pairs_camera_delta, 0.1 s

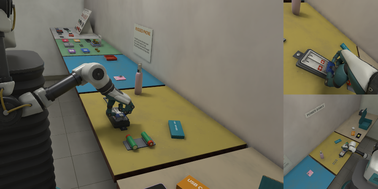R -90 90 961, -6 92 38, 94 -7 33, 21, tips 16 22 107, 17 72 108, 6 45 63, -10 43 56, -22 42 51. Base. Camera 1381, 6 -92 -39

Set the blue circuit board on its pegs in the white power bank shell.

position x=+1 y=+3 z=+2 rotation rx=+0.0 ry=+1.0 rz=+0.5 grip=-15 thumb thumb_x=+0 thumb_y=+6 thumb_z=-2 index index_x=+1 index_y=-6 index_z=-3 middle middle_x=+0 middle_y=+0 middle_z=+0 ring ring_x=+0 ring_y=-1 ring_z=+1 little little_x=+1 little_y=+0 little_z=+0 | base forward=+0 left=+0 turn_left=+0.0
